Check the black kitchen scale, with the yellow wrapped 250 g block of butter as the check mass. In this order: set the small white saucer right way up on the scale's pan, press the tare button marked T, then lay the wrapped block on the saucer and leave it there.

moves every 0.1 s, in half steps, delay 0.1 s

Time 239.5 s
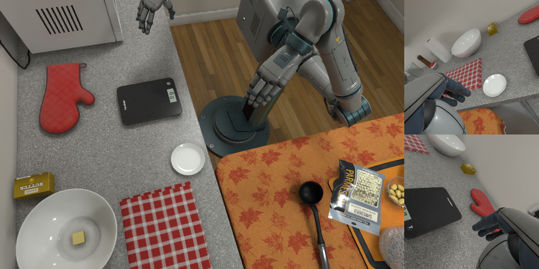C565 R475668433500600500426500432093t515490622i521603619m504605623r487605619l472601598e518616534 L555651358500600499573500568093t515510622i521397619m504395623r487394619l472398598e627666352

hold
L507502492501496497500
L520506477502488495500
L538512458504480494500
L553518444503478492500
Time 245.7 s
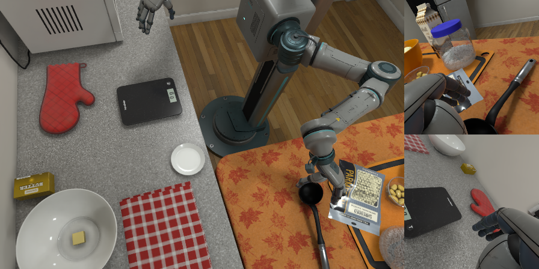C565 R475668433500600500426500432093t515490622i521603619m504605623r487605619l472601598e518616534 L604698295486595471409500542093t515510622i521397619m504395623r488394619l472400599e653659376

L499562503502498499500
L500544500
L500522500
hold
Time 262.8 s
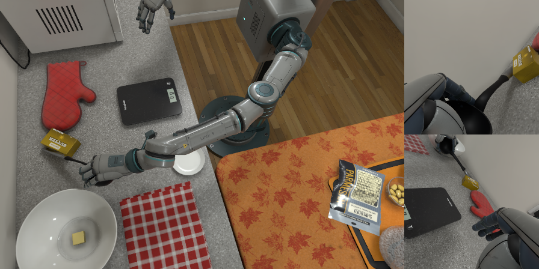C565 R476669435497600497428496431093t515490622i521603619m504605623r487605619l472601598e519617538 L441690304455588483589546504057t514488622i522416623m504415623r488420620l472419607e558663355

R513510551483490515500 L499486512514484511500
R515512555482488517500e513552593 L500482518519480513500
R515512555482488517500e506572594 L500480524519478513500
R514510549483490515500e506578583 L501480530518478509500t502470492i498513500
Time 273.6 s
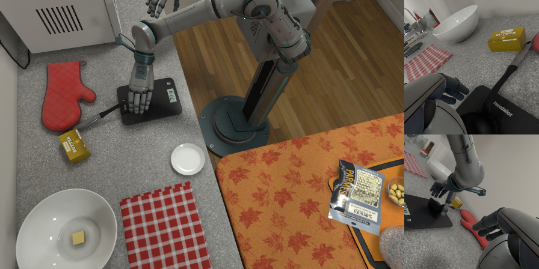C565 R480673452479594473442466426093t515490622i521603619m504605623r487605619l472602598e523641569 L459700379485599504505497600093t515514620i521392616m504391621r487390617l472395596e547617405

L500500500500500500500
L501504502502498490500
L503510501504496480500t500498501i500502502m500502501r500502501l500502501
L503516501503494474500t500495501i500501500
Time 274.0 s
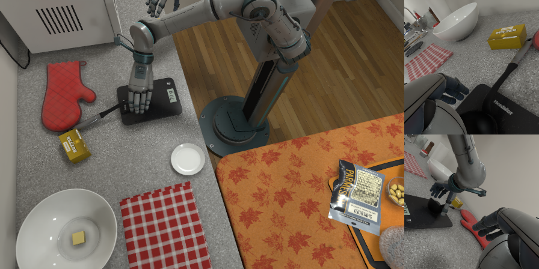C565 R480673453479594473442466426093t515490622i521603619m504605623r487605619l472602598e523641569 L459701379492600505504495600093t515514620i521393617m504391621r487391617l472395596e545620404

L504520503503492470500t500496502i500503502m500504502r500504502l500503502
L504522505503492470500t500496501i500504501m500502500
L504522505503494474500t500488503i500508503m500504501r500505501l500503502
L501516502503496483500t500498500i500504501m500504500
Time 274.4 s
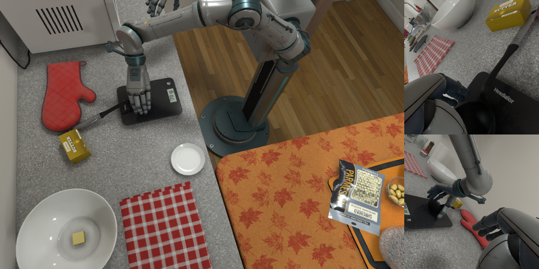C565 R480673453479594473441466426093t515490622i521603619m504605623r487605619l472602598e523641569 L461705380513599509497492600093t515507622i521398619m504395622r487395619l472399598e537628404

L500512500500498491500t500501500m500503501
Lt500504499
hold
Lt500494500i500505502m500506500r500506500l500504502
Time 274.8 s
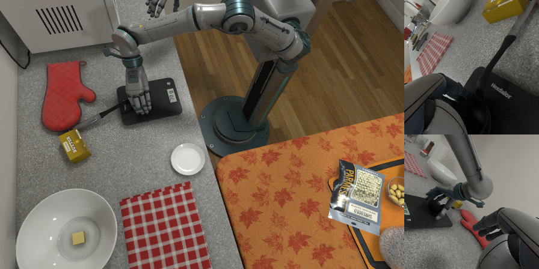C565 R480673452479594473442466426093t515490622i521603619m504605623r487605619l472602598e523641569 L461707380517598509496492600093t515507622i521399620m504398623r487398619l472400599e535631405

Lt500488500i500511503m500511500r500512500l500508504
Lt500488500i500511503m500511500r500512500l500508504
Lt500489500i500512502m500511500r500511500l500508503
Lt500490500i500506501m500511500r500512500l500509503
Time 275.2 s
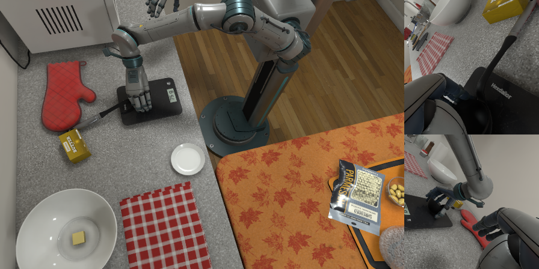C565 R480673452479594473442466426093t515490622i521603619m504605623r487605619l472602598e523641569 L461707380517598509496492600070t515495622i521410623m504410623r487411620l472409604e535631405

Lt500503500i500498500m500512500r500510500l500509503
Lt501493501i500506501m500500499r500501500l500503501
Lt502479498i499514501m500500499
Lt502465494i499519501m500503499
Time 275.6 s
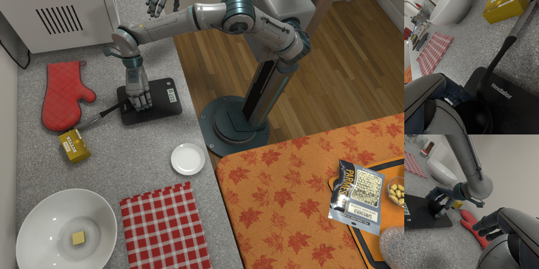C565 R480673453479594473442466426093t515490622i521603619m504605623r487605619l472602598e523641569 L461707380517598509496492600061t515490622i521412623m504415623r487417620l472416606e535631405

Lt502472494m500507499
Lt502472494i499523499m501513499r501507500l501504501
Lm501513498
hold
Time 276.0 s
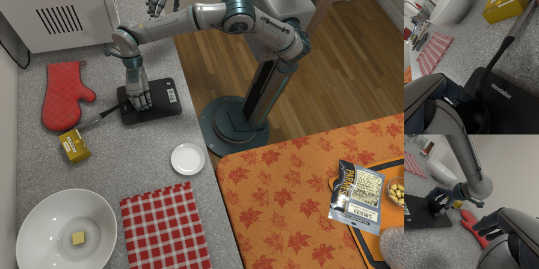C565 R480673452479594473442466426093t515490622i521603619m504605623r487605619l472602598e523641569 L461707380517598509496492600056t515487622i521415623m504417623r487418620l472418606e535631405

Lt501471494i499519499r500506499
L503494501499500503500
L503486501498500505500t501470493m500509499r500506499
L505478502494500507500
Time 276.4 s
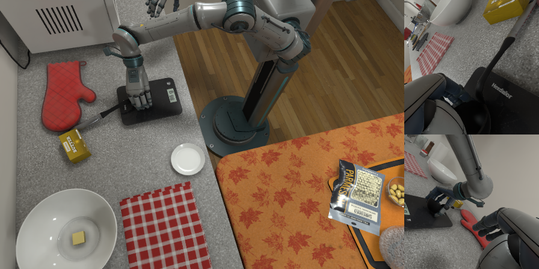C565 R480673452479594473442466426093t515490622i521603619m504605623r487605619l472602598e523641569 L461706380515599508496492600055t516487622i521416623m504417622r487419619l473419607e536629405

L505476502493500508500
L505474502493500508500
L506472499493500510500t500472494m501511499r501506500e520476504
L506466489491502509500e522474499
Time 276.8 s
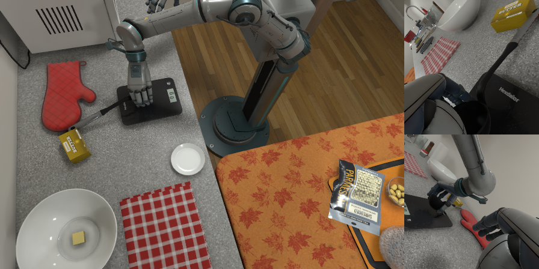C565 R480673453479594473442466426093t515490622i521603619m504605623r487605619l472602598e523641569 L462701380509600503497497600055t516486622i522415623m504416623r487419619l473419607e540624407

L505460473489506505500e521476497
L503460450487512501500e520482486
L501462427487518500500
L499476408488524497500
